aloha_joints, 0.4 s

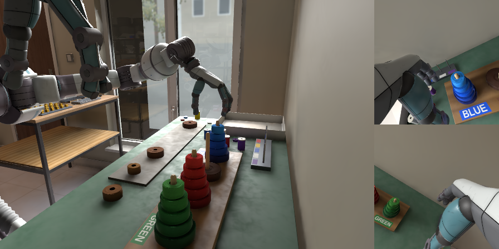R joints 136 46 -61 97 73 -101 45, 784 -229 1214, 0 0 -100, 100 0 0, 119, tips 21 -14 152, 30 130 154, 6 130 155. L joints 128 63 -75 96 71 -76 41, 837 395 1029, 2 -6 -100, -99 -12 -1, 84, tips 21 -5 153, 30 -110 155, 5 -110 155. Torso joints 291. Base. Camera 1054 -469 1246, -32 90 -29, 94 33 -1
[2.238, 1.096, -1.310, 1.677, 1.248, -1.328, 0.722, 0.71, 0.021, -0.005, 0.153, 0.030, -0.110, 0.155, 0.005, -0.110, 0.155, 2.372, 0.799, -1.065, 1.686, 1.267, -1.757, 0.778, 1.00, 0.021, -0.014, 0.152, 0.030, 0.130, 0.154, 0.006, 0.130, 0.155, 0.291, 0.000, 0.000, 0.000]

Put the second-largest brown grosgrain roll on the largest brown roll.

[2.216, 1.298, -1.336, 1.742, 1.330, -1.219, 0.696, 0.91, 0.021, 0.006, 0.153, 0.030, -0.121, 0.155, 0.005, -0.122, 0.155, 2.380, 0.796, -1.063, 1.683, 1.268, -1.763, 0.776, 1.00, 0.021, -0.014, 0.152, 0.030, 0.130, 0.154, 0.006, 0.130, 0.155, 0.287, 0.000, 0.000, 0.000]
